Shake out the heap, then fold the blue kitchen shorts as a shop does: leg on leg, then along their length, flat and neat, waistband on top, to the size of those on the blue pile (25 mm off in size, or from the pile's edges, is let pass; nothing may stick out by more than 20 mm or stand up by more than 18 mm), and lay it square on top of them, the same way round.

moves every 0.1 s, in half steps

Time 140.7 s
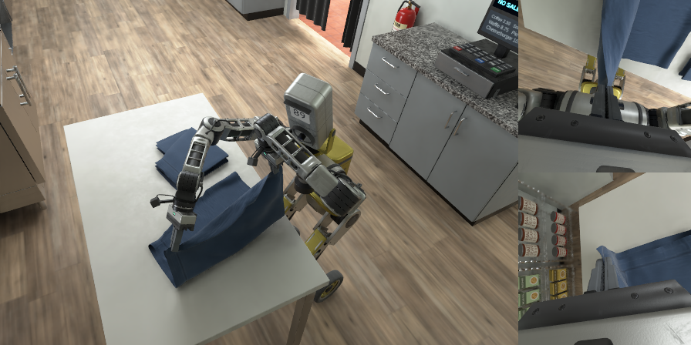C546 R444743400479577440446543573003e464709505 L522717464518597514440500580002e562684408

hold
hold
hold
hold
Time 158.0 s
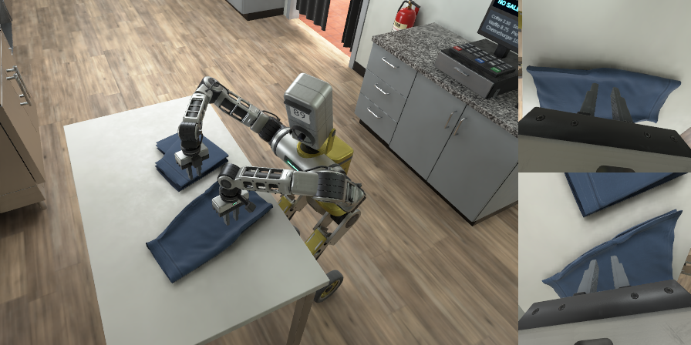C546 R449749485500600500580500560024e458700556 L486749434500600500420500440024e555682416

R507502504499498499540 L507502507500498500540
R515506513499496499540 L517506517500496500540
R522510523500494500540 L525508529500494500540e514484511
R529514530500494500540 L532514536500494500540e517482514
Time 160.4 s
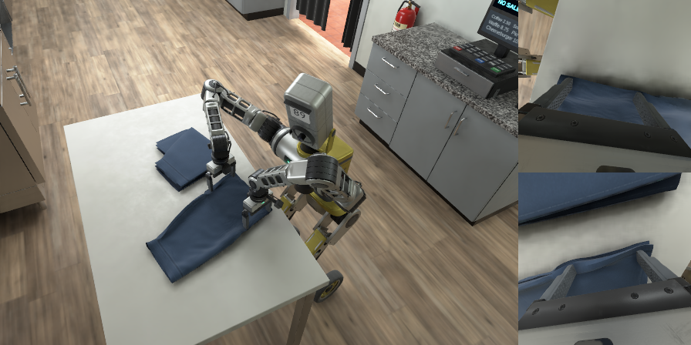C546 R471781507500600500570500571110e458716577 L509781461500600500430500429110e551679426

R500504500 L500504500
R500506500 L500508500
R500508500 L500510500
R500508500 L501508501
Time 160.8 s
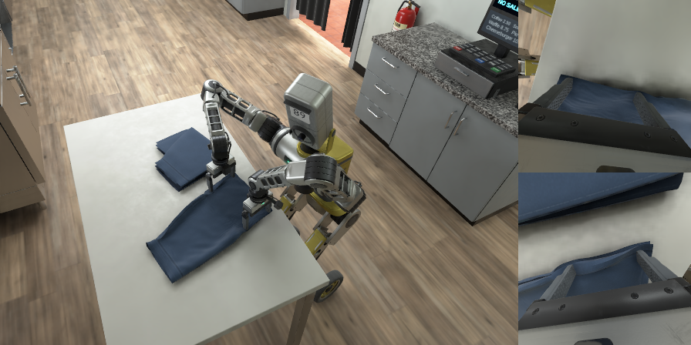C546 R471782507500600500570500571110e458716577 L509782461500600500430500429110e550679427

R500506500 L503506500
L501504499
hold
hold
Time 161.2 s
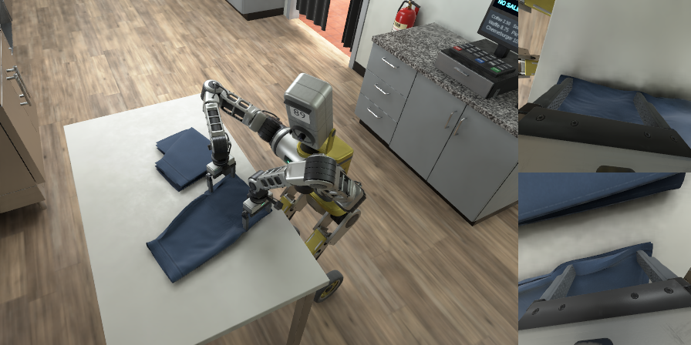C546 R471782507500600500570500571110e458716577 L509782461500600500430500429110e550679426

R500498500 L501500499
R500492500 L501494499
R500486500 L500486500
R500480500 L500480500
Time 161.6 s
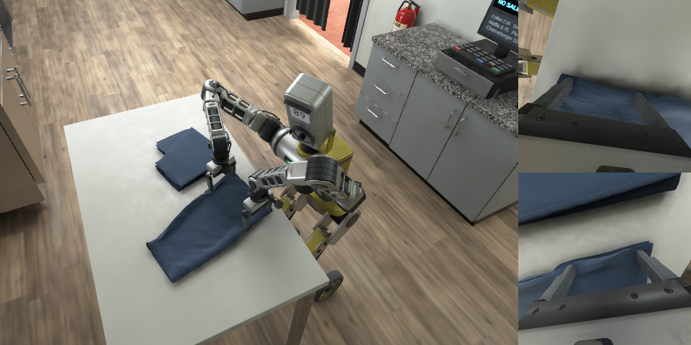C546 R471780507500600500570500571110e458716577 L509780461500600500430500429110e551679426

R500474500 L500474500
R500468500 L500468500
R499464499 L499464499
R497464494 L496462496
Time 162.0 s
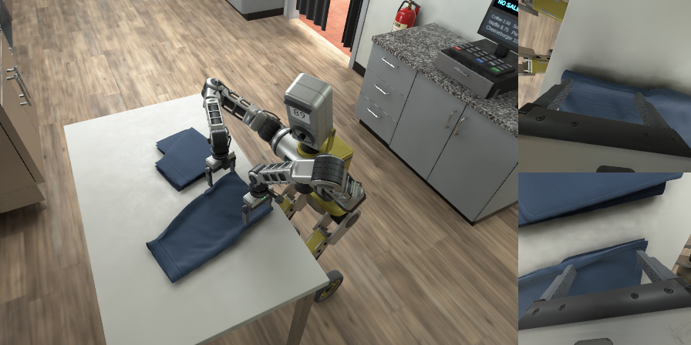C546 R471773507500600500570500571110e459714578 L509773461500600500430500429110e555677424

R487460484 L487460484
R475456471e500470475 L476458473
R467462460e498466463 L465462461e509504483
R462468453 L459468456e499508484
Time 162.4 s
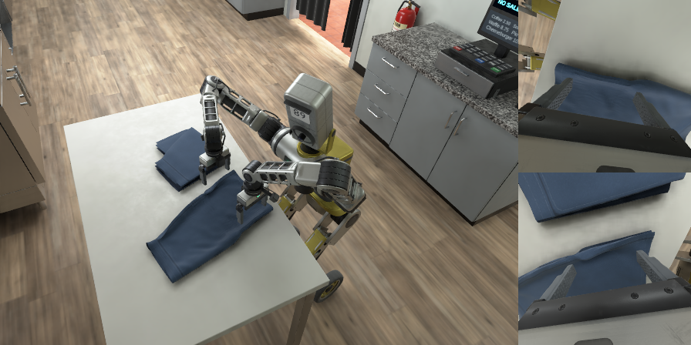C546 R466764500500600500570500571110e459708573 L503764454500600500430500429110e558678421

R462482453500504500500 L457482456500504500500e489514483
R464494457500510500500 L458496457500510500500e483520483
R467500460499512501500 L458500460500512500500
R468502461499514501500 L457500461500514500500
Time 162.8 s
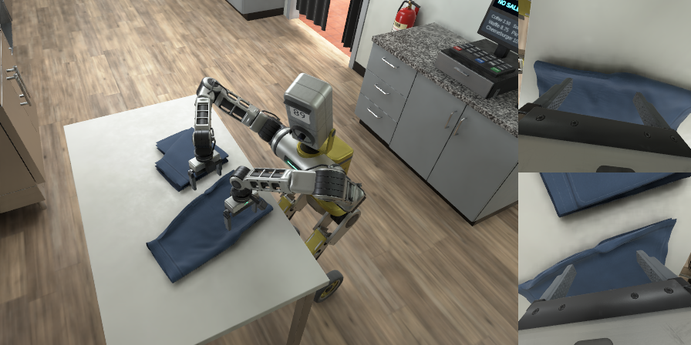C546 R458763490500600500575500566110e457705564 L493763445500600501425501434110e555682417

R472500466500514500500 L462500467500514500500
R478500471500510500500 L469500474499510501500
R485500481499506501500 L476500481499506501500
R490500487499504501500 L483500488500504500500
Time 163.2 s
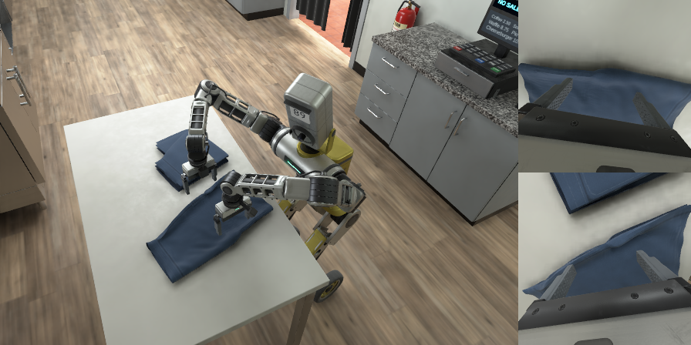C546 R453763485500600500579500561110e456704557 L487763440500600501421500439110e551686414

R493500493500504500500 L492500494
hold
hold
hold
R496502487499496499500 L499504501500500500460
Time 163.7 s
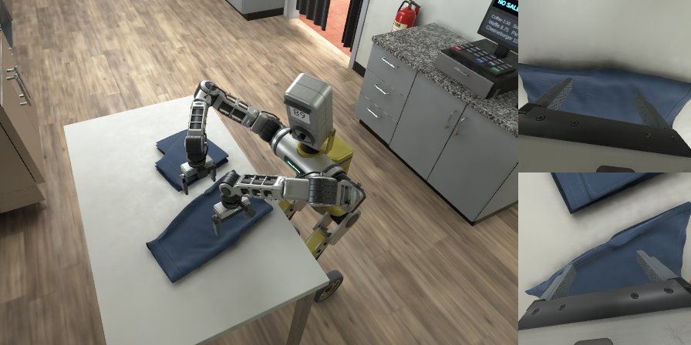C546 R453763484500600500580500560110e456704556 L486763439500600501420500440110e551686414

R492504472497494497500 L499506501500500500460
R486506455494492494500 L499510501500500500460
R481508440492490491500 L499514504500500500484
R475512426490486487500e491512439 L499518507
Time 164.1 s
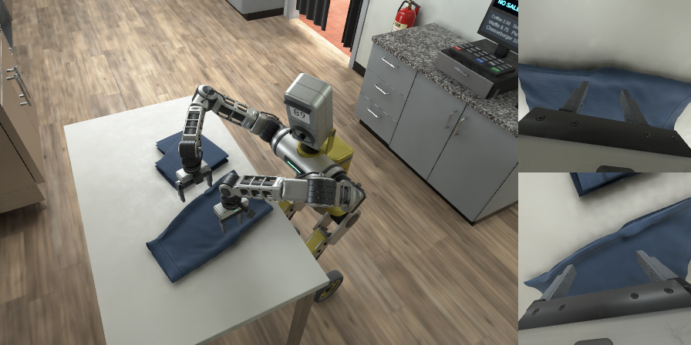C546 R450764475505600496576499564110e454706549 L486765440500600501420500440058e550687414

R473514415487482487500 L499520507501498501500
R471516413487482487500 L499520504
R473516418486480486500 L499520504501498501500
R475518426486480486500 L499522507501498501500e493502504
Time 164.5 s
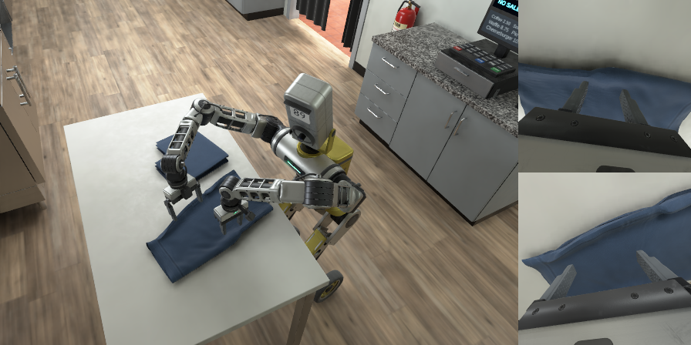C546 R444767456517598489566497575110e452712532 L486769441499600501421500439058e548688414

R478518438486480486500 L497522506501498501500e493502504
R481518449486480486500 L499520504501498501500
R484518457486482486500 L500522503
R488518470486482486500 L500522503501498501500
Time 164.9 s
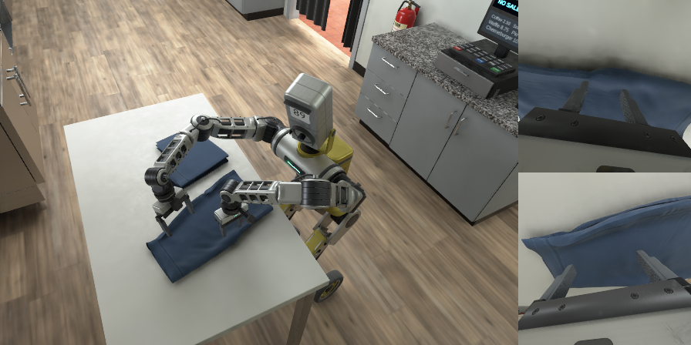C546 R440771446529594483555498583110e452720520 L485773442498600502422500438058e547689415

R490520484487484487500 L500522500
R492524494493490493500 L500522500500498500500
R493528499 L500524500
R491528503 L500524500
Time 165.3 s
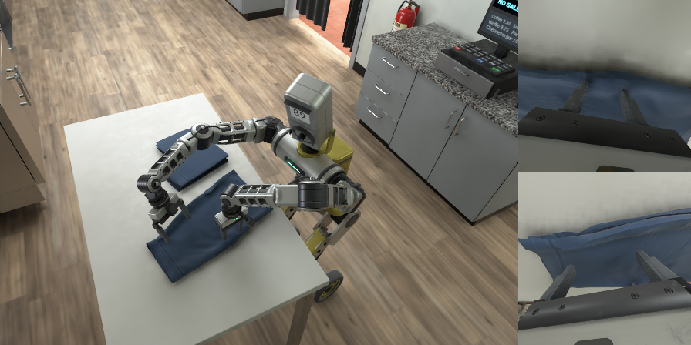C546 R438775442538591480547500588110e453726516 L485779442498600503423500437058e545691414

R491526506 L500522500
R490520507 L500516500
R489510508 L500510500
R480504511
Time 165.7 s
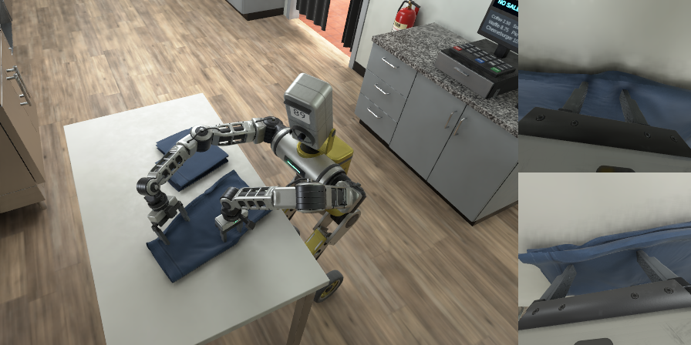C546 R435780444537591480547500588110e452728516 L485782442498600503423500437058e544692414

R474502514
R472500514
R469500517
R467500518
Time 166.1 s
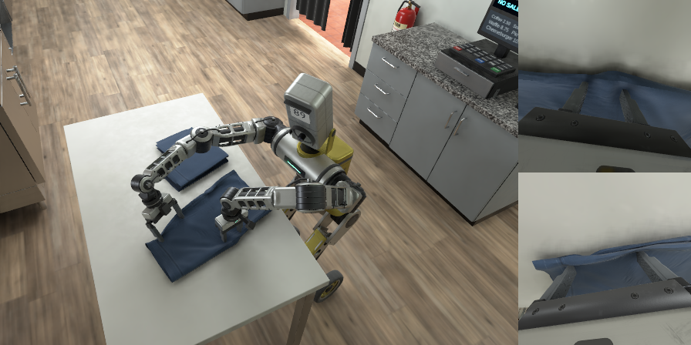C546 R429781447537591480547500588110e452730515 L485782442498600503423500437058e544693414

R467500518
R472500514
R477500511
R487496507
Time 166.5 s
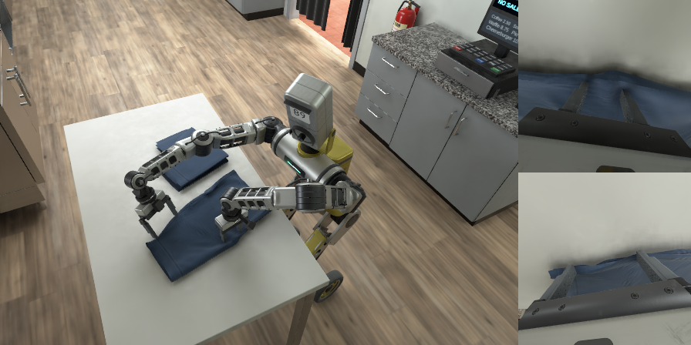C546 R423780450537591480547500588110e454731512 L485782442498600503423500437058e544693414

R493490504
R494478503
R496468501
R497466500
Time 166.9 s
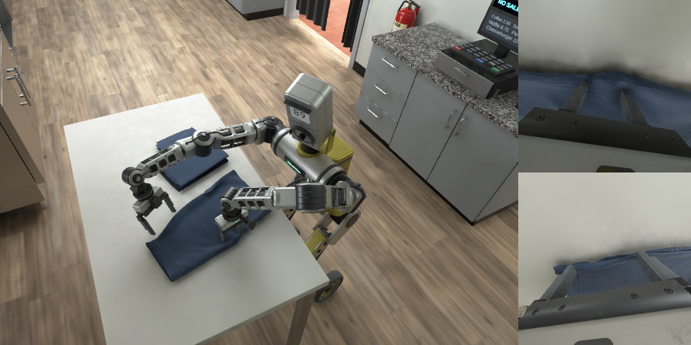C546 R422776451537591480547500588110e455729510 L485782442498600503423500437058e544693414

R499470499
R500480500
R500486500
R500492500
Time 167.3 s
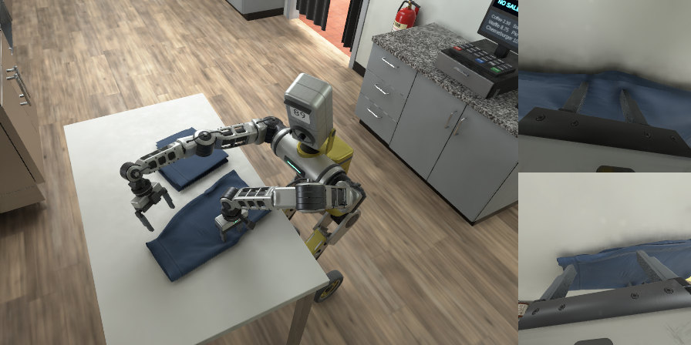C546 R421771451537591480547500588110e456727508 L485782442498600503423500437058e544693414

hold
hold
hold
hold
R508502506500502500500
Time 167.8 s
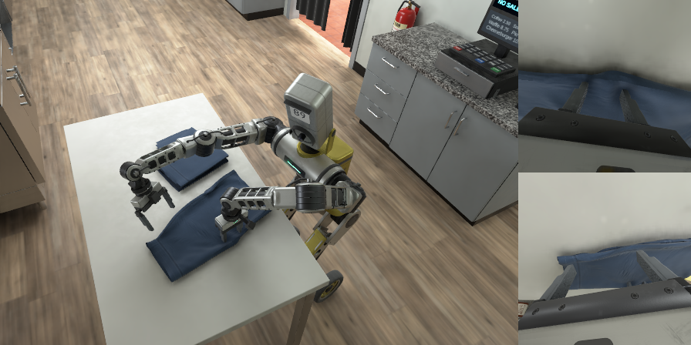C546 R422771451537591480547500588110e456727508 L485782442498600503423500437058e544693414

R521502513
R535500524500504500500
R545498529500506500500e475476589
R556500537499506499500e482478593
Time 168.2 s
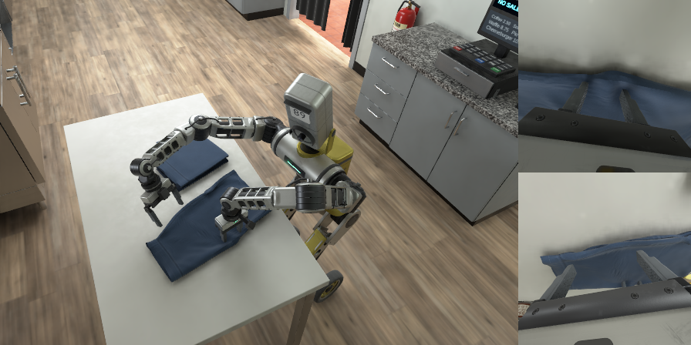C546 R430771457536591479551500586110e450723526 L485782442498600503423500437058e544693414

R570502543500508497500e489482597
R577502548501510499500
R579502549500510500500
R573504549500512500500
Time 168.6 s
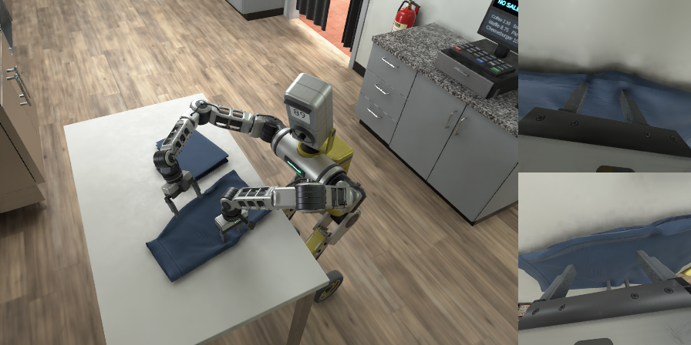C546 R447771467534591475557501582110e449720547 L485782442498600503423500437058e544692414

R563506545501512499500
R550506537501510499500
R538506530500510497500
R524508524500510500500
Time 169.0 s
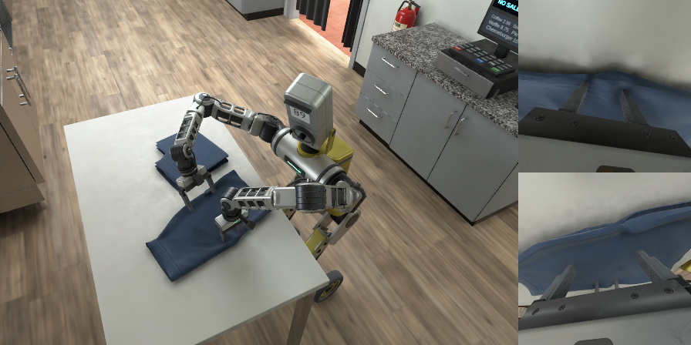C546 R457772475532591473565500576110e450721560 L485782442498600503423500437058e544692414

R511512517500508500500
R500516511500506500500
R496524507
R493530507e500504500
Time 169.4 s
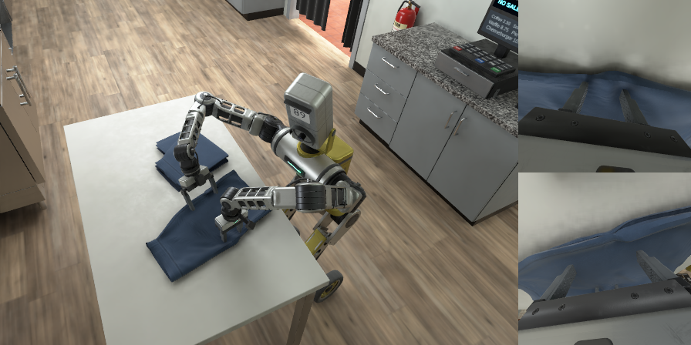C546 R457777477531591471567500574110e451722564 L485782442498600503423500437058e544692414

R491528506
R489520506
R486512511
R481504515
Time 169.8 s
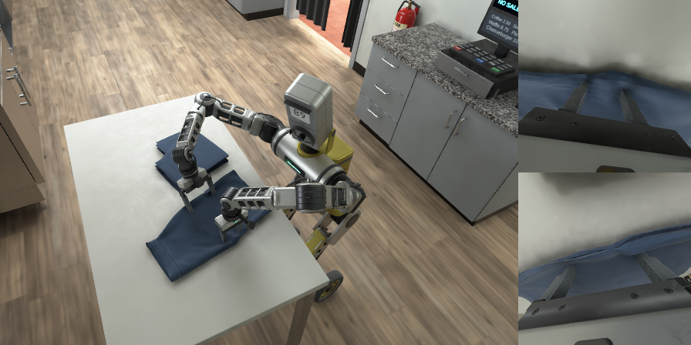C546 R454781479531591471567500574110e451723565 L485782442498600503423500437058e544693414

R477500520
R476500524
R473502527
R473502524
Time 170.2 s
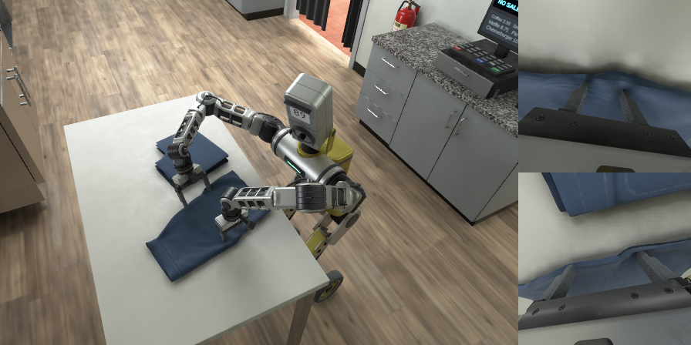C546 R449781485531591471567500574110e452725569 L485782442498600503423500437058e544693414

R477500520
R481498515
R489492511
R494480506
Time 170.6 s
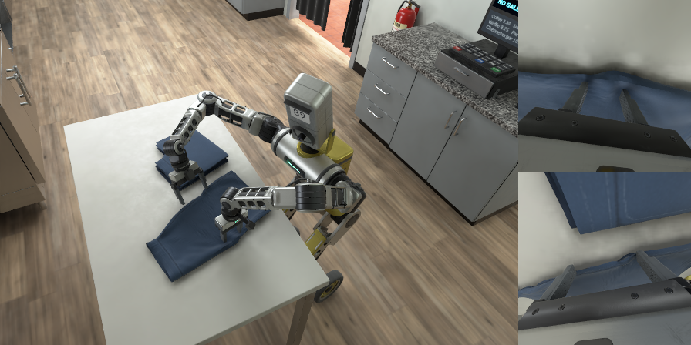C546 R445779488531591471567500574110e453726571 L485782442498600503423500437058e544693414

R496466501
R496462501
R499470501504502501500
R500484500508504506500
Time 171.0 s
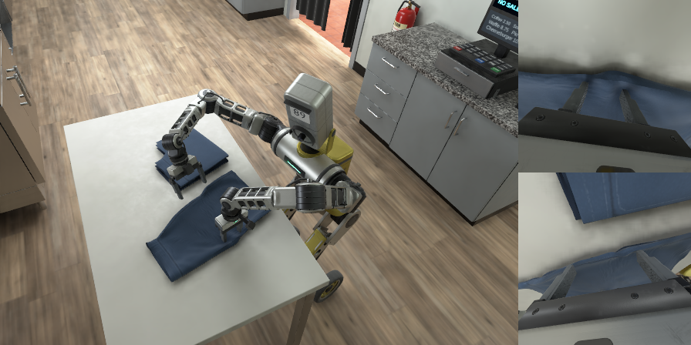C546 R445772488530592473568500573110e453723571 L485782442498600503423500437058e544693414

R503496497511506511500
R506502494515508516500e499476482
R513502490520508517500e497470472
R519500485520508517500e496472467
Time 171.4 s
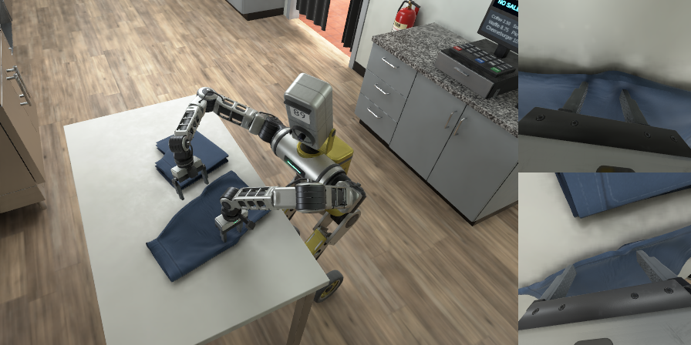C546 R447772486517597483572499569110e453719567 L485782442498600503423500437058e544693414

R521502482517508517500e498470463
R524502482515508516500e498472460
R524500482514508514500
R520500483511506511500
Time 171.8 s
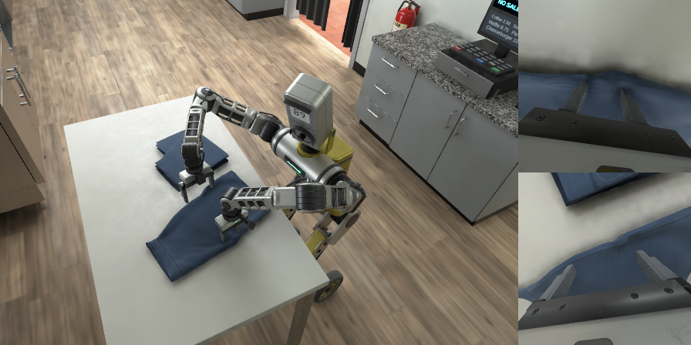C546 R452772483505600494576500565110e452713559 L485782442498600503423500437058e544692414

R514500489507504507500
R510502493506502503500
hold
hold
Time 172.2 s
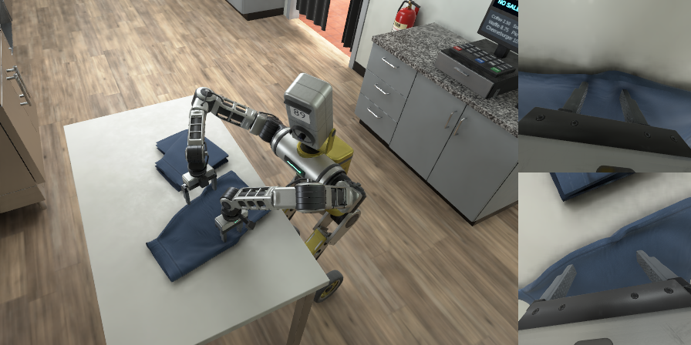C546 R454773481502600498577500563110e452711554 L485782442498600503423500437058e544692414

hold
R500500500500500500460
R500500500500500500460
R500500500500500500466
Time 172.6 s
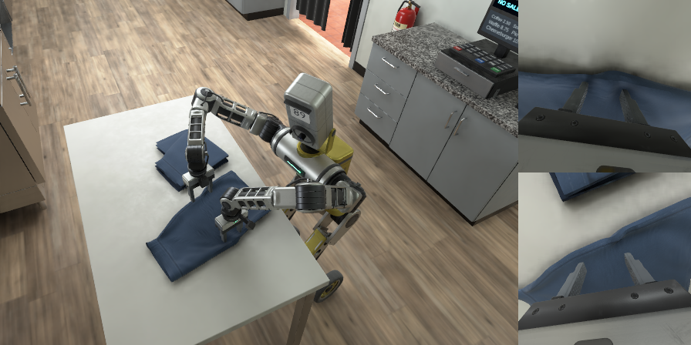C546 R454773481503600497577500563070e452711554 L485782442498600503423500437058e544692414

hold
hold
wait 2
R499504499
R499508499
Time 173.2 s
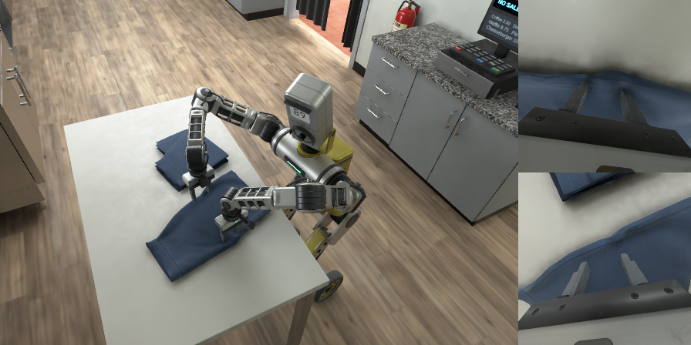C546 R454773481503600497577500563058e452711554 L485782442498600503423500437058e544692414

R500512497
R500516497
R499526499
R499532499
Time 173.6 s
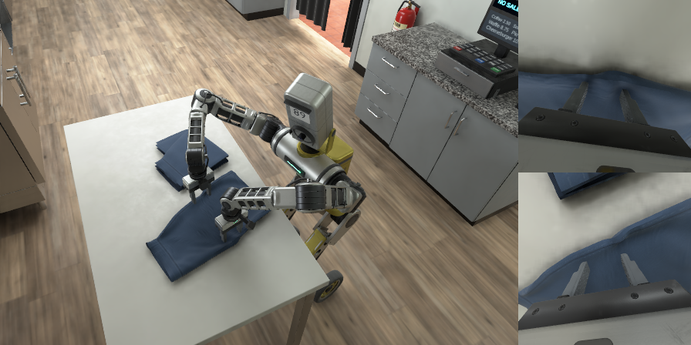C546 R453777481503600498577500563058e452712554 L485782442498600503423500437058e544692414

R501530499
R501524499
R500518500
R499510499 L500506500
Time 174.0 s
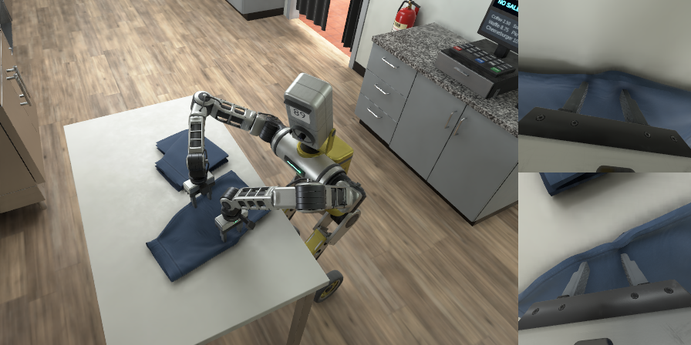C546 R454782481503600498577500563058e451715553 L485782442498600503423500437058e544692414

R499506499
hold
hold
R500502500500500500497 L501506501500500500497
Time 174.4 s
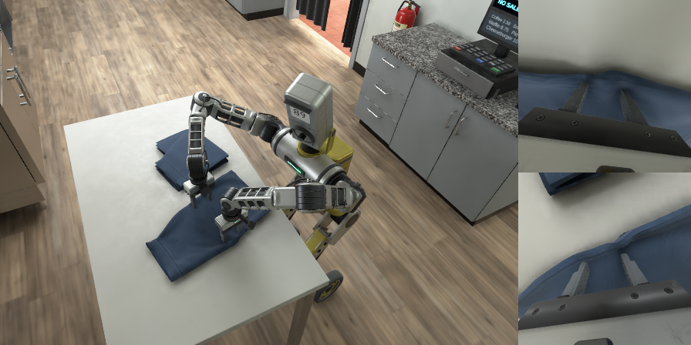C546 R454783480502600497577500563058e451715553 L485782442498600503423500437058e544692414

R500504500500500500508
R499504501500500500497 L500506500500500500497
hold
R500502500500500500497 L500506500500500500497
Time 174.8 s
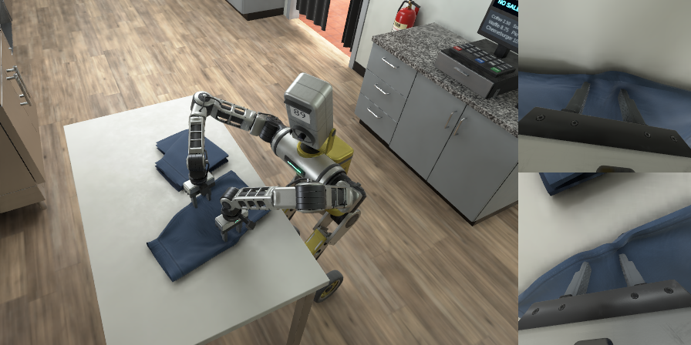C546 R454783480502600497577500563052e451715553 L485783442498600503423500437052e544692414

hold
R500504500500500500497 L500506500500500500497
hold
R500502500501500499497 L499506499500500500497
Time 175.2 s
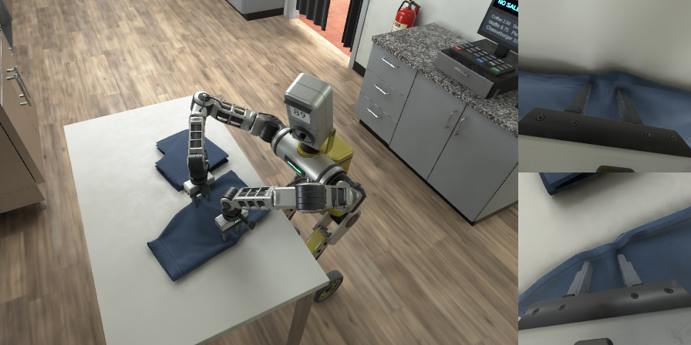C546 R454783480502600497577500563047e451715553 L485783443498600503423500437047e544693414

hold
R500504500500500500497 L501506499500500500497
hold
R499502501500500500497 L499506499500500500497
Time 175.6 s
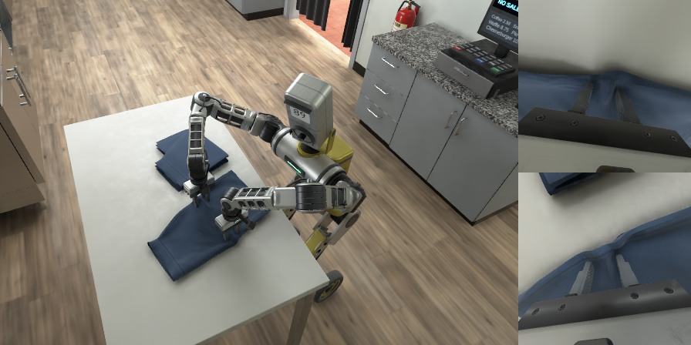C546 R454783480502600497577500563041e451715553 L485783443498600503423500437041e544693414

hold
R500504500500500500497 L500506500500500500497
hold
R500504500501500499497 L500506497500500500497
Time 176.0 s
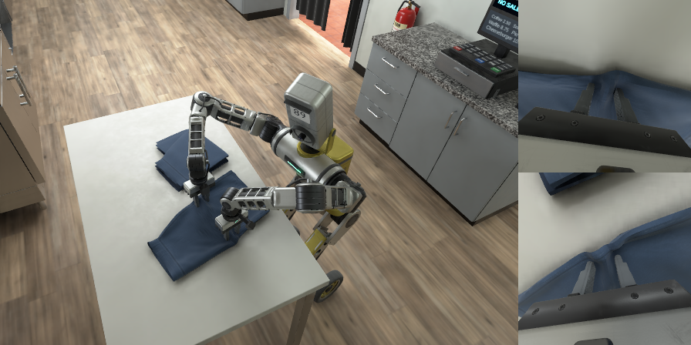C546 R454783480502600497577501563036e451715553 L485783443498600503423500437036e544693414

hold
R499504501500500500497 L500506500500500500497
L500506500
R500504500500500500497 L499506499499500501497
